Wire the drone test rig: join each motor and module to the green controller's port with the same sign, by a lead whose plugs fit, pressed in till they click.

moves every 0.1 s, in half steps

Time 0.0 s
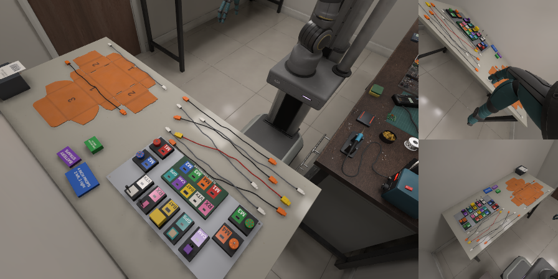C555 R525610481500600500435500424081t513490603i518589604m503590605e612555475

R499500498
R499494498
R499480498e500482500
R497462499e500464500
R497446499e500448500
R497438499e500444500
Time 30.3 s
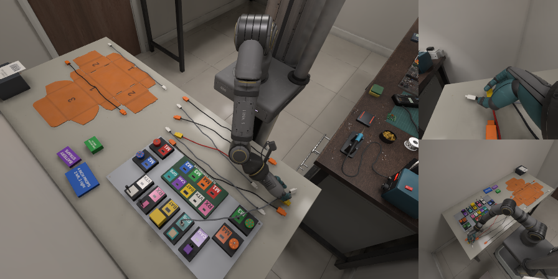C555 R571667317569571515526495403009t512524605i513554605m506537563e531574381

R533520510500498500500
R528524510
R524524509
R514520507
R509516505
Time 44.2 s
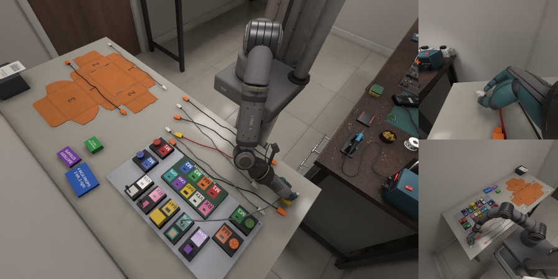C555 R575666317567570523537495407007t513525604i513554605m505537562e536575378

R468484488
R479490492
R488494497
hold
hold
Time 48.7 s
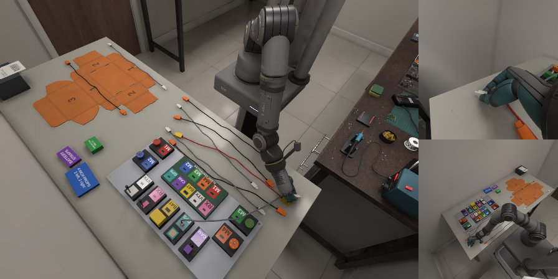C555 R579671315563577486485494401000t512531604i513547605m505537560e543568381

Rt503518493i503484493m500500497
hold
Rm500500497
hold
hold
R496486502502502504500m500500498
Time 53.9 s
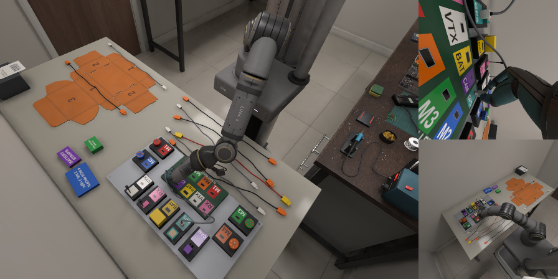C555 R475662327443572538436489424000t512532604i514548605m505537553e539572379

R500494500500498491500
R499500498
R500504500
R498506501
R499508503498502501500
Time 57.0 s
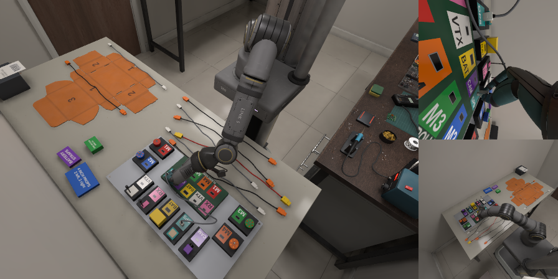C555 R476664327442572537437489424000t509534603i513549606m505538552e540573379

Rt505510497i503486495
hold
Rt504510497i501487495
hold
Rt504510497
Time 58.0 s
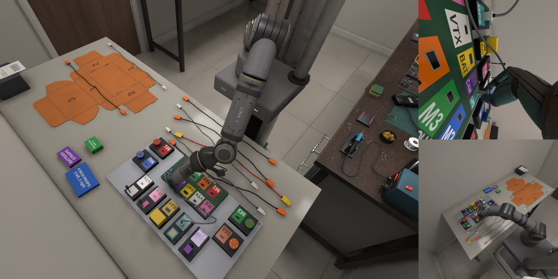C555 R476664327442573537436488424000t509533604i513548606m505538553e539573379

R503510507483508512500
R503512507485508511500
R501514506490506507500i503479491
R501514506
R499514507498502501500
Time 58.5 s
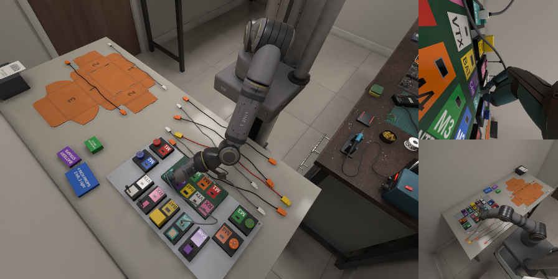C555 R476665327439572533434477428000t508537602i516550606m505538553e542575377

hold
hold
R498510505
hold
hold
R494502502508496492500t507511496i501479491m500500499
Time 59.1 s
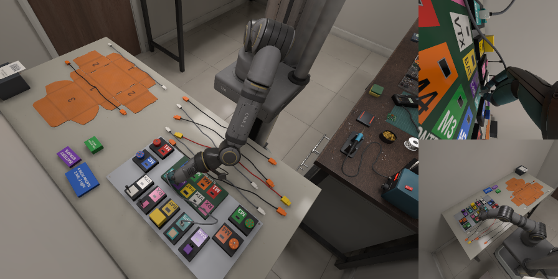C555 R476665327439572533434477428000t507538602i516551607m505538553e542575377

R492496501512492488500t506509497i500481492
R491494500512492488500t507508498i502482493
R492496501t507509497i503483494
Ri502485494
Rt506509497
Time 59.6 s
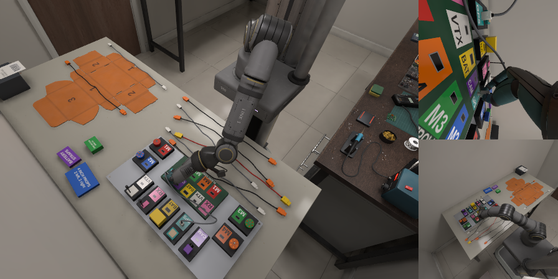C555 R476665327441573535436485425000t507535603i513549606m505538552e540573379

Ri502486495
hold
hold
R496490502504498498500i502487495
R496482502505498496500
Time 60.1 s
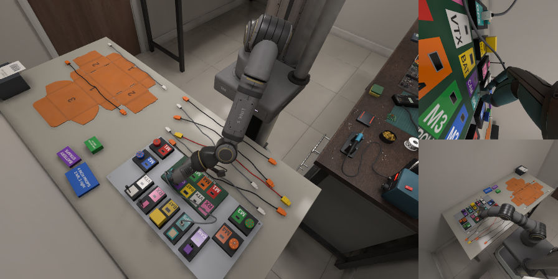C555 R476664327442573535436486424000t508533603i513549606m505538552e540573379

R496478502506498493500t506510497
R498484501506500493500
hold
R500496500503500497500
hold
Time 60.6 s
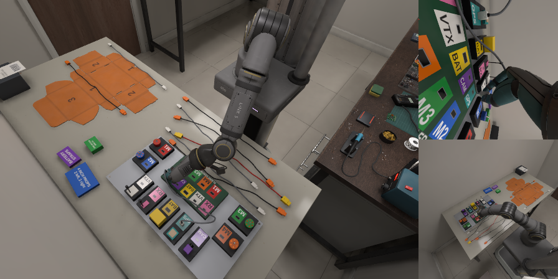C555 R475662327444574538436491424000t508533604i513548606m505538552e539571380

hold
hold
R502486504
R506470508
R523442523498500496500
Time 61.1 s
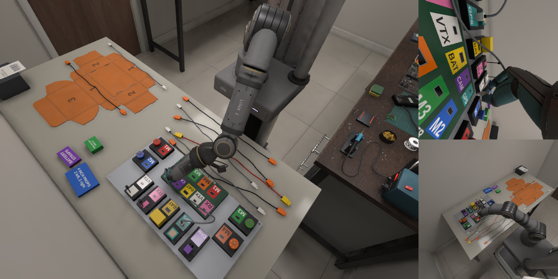C555 R476659328444574538436491423000t508533604i513548606m505538552e539569381

R542422536497502488500
R568414547490502472500
R588418551485500456500
R602436545479498446500
R610452537475496441500
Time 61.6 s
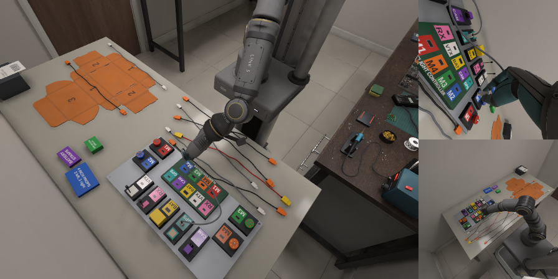C555 R493644336465589530436500424000t508533604i513548606m505538552e541551399

R613470525469492439500
R614482516466490441500
R613494505462486442500
R613502499459484446500
R612510491457482447500
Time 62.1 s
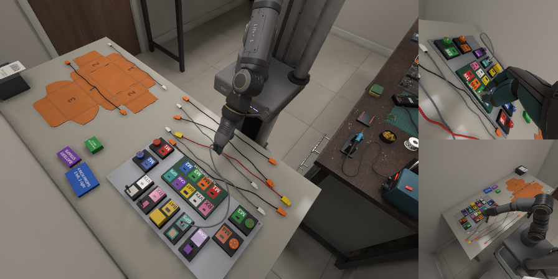C555 R518642338502600503444504417000t508533604i513548606m505538552e543542416

R612516486458478448500
R613524479461474449500
R616530471463470450500
R619538464468468451500
R623544458472466451500
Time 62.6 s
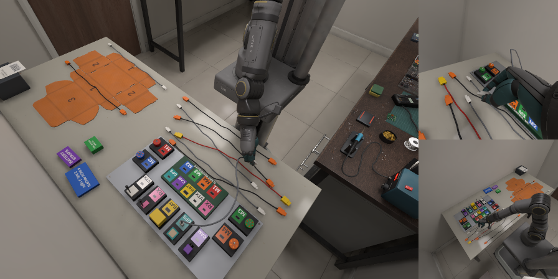C555 R544647332538591482462497407000t508533604i513548606m505538552e542543414

R623552451478464453500
R623556447484462457500e470568391
R617564443488464462500e476582388
R612572443489466465500e482594392
R597578447493474475500e490598402
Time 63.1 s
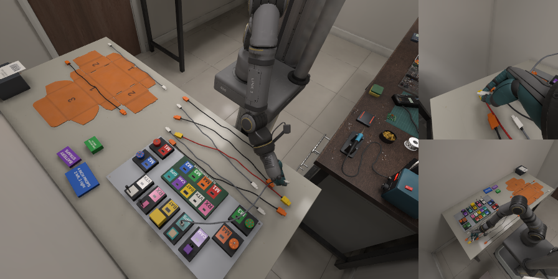C555 R569659320565575487486495401000t508533604i513548606m505538552e537557392

R579576455497480482500e498592420
R552566469
R531554482
R514534492
R506518498499500498500
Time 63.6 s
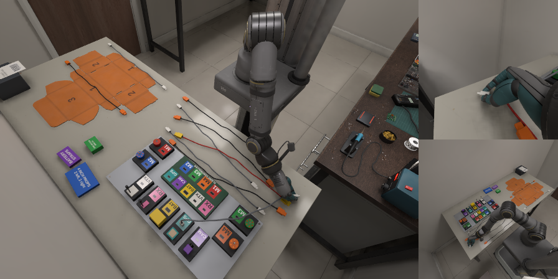C555 R579671315570571491492494400000t508533604i513548606m505538552e537571380

hold
R498504501t504508498i502491497
Rt501503499i501497499
Rt500499500i500501500
Rt499498500
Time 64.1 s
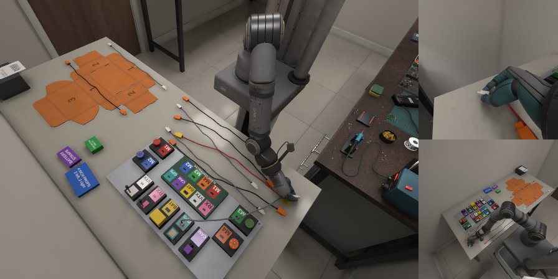C555 R579671315570570490492494400000t510532604i514551606m505538552e537572380

Rt499497500i499501499
Rt499497500i500501499
Rt498494500i499503499
Rt498493501i499503500
Rt498493501
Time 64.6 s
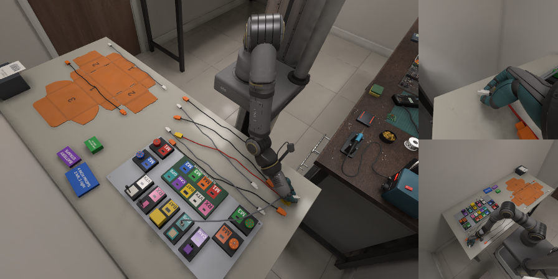C555 R579671315571570490492494400003t510530603i513554605m505538552e537572380

R497494503t498493501i500500501
R493486503t497493501i500499500
R484478503t497494501
R474470500t500498500m500500502
R464472502t503501500m500499506
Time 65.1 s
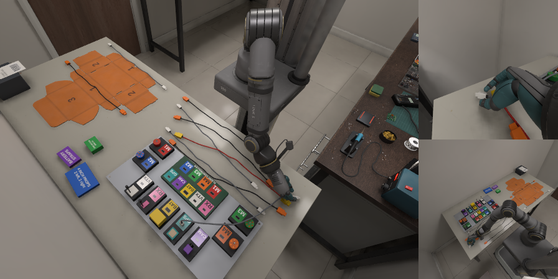C555 R576668315570570491492495400010t508523604i513554605m505538553e536570381

R460474502t504502500m500499504
R461482501t504502500m500499506
R470486502m500501503
R481492502m500501503
Rm500500502
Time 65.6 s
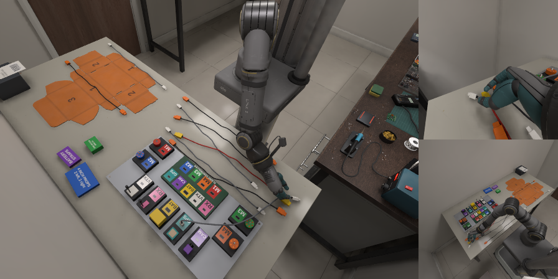C555 R570665315570570491492494400008t512525604i513554605m506537560e533567384

Rm500500502
hold
Rm500500501
Rm500500501
R498500501500504500500t500498500i500502500
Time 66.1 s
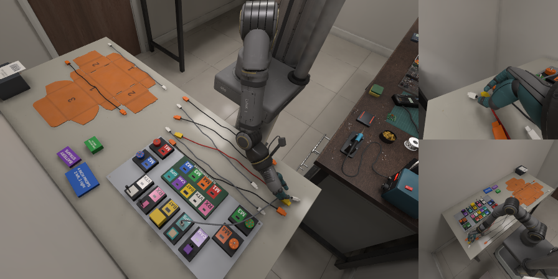C555 R570665315570570490492494400007t512525604i513554605m506537562e533567384

R496500502500510500500
R498502501500520500500i500501500
R501504502500530500500
R507508501500534500500
R515512500500532500500
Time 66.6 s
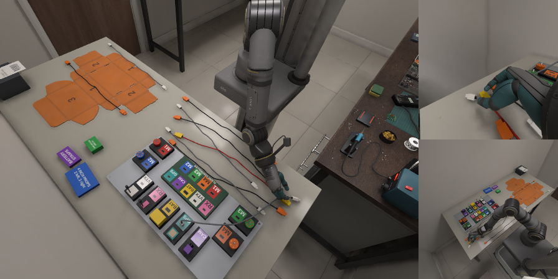C555 R570666315568570479475495403010t512523604i513555605m506537562e535566384

R523516497500524500500
R530518494
R532522493
R529524492
R522524495
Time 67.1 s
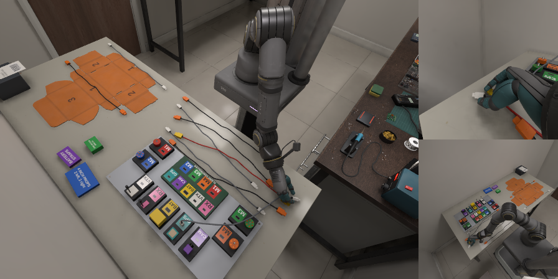C555 R577670313566570473467495406010t512523604i513555605m506537562e541569381

R512518497
R504512500
hold
hold
R500504500
Rt498504500i500495500
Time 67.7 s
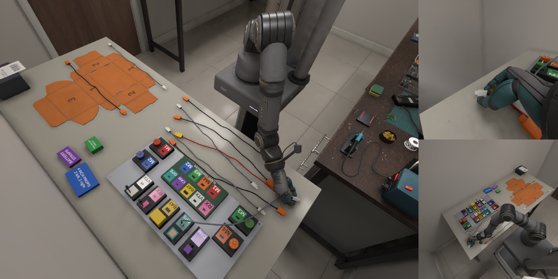C555 R578672313566570473467495406009t515524604i513555605m506537562e542571380

hold
Ri501494500
Rt498504500i501494500
Ri501494500
Rt497502500i500495500
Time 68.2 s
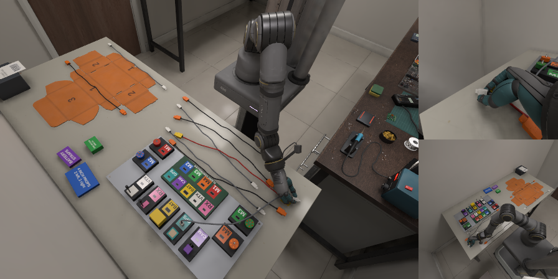C555 R578672313566570473467495406002t515528605i514548606m506537562e542571380

Rt498507498i501491497
Rt499514496i503485494m500500497
Rt500519493i504481491
hold
Rm500500497
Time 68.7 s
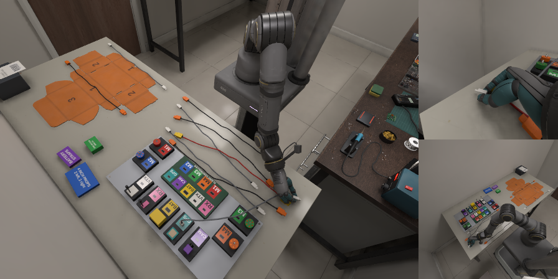C555 R578672313566570473467495406000t516529605i514544605m506537559e542571380

hold
Rt499518493m500500497
hold
Rm500500498
hold
R498500501t498518493m500500498
R497490499503500503500
R493478499509500505500
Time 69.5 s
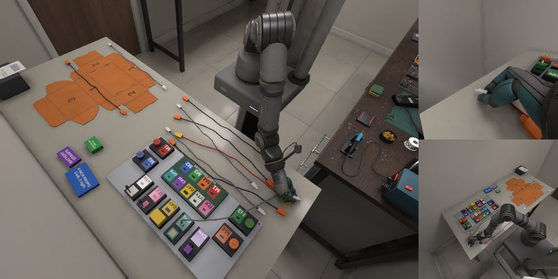C555 R578672313566571474467495406000t515529605i514545605m506537554e542571380

R480456500517500510500t499516494i503485493m500501498
R466440502524502516500t500510497i502490496
R447434503529502522500t500508498i501491497
R433436505533504527500
R419442504535506535500i502491497
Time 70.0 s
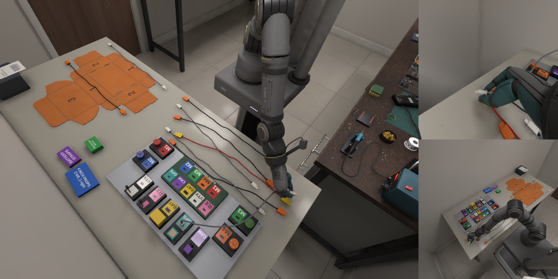C555 R570662313557581486466507406001t513528605i514545606m506538552e541559389

R408448505535508540500t501509497
R397454508535506546500t502510497
R387460510537506550500t502512496i502489495
R376464510537506556500t502510497i501490496
R370470511537506560500t502512496i501489495e503498501
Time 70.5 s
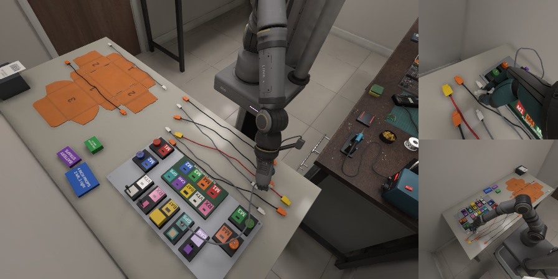C555 R548653316527596507457518411000t513529605i515545606m506538552e538553397

R366474512534506564500t502513496i501487495
R360482515530506565500t503515495i502486494
R359490515528506569500t503517494i502484493
R357496516526506569500t502518493i500482492
R353504518522506571500t502518493
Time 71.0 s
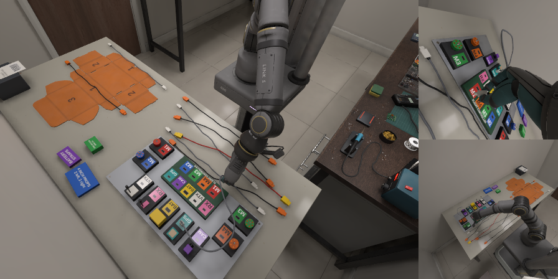C555 R518649319482594528445514418000t512529604i515545606m506538552e540555393

R351512519519506568500
R351524523517506565500t503518493
R355534523514504557500
R370546526511502541500
R389552526507500525500
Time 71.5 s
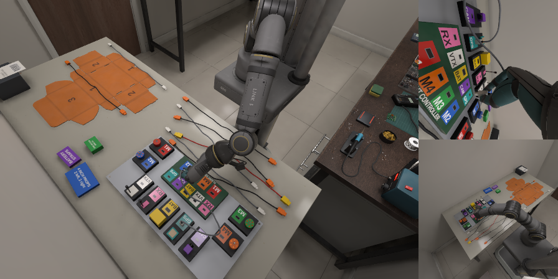C555 R486653324447574540439499421000t511530604i514545606m506538552e541565384

R419552524
R447544519
R471530513t504516495i503484493
R485518506t503510497i502489496
Rt503509498i502491497
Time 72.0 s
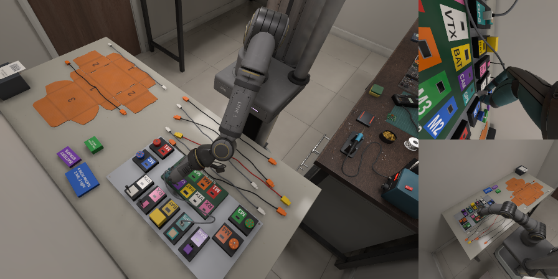C555 R475661327443571541439497421000t511529605i514545606m506538552e538571381

hold
Ri501490496
Rt502510497
hold
hold
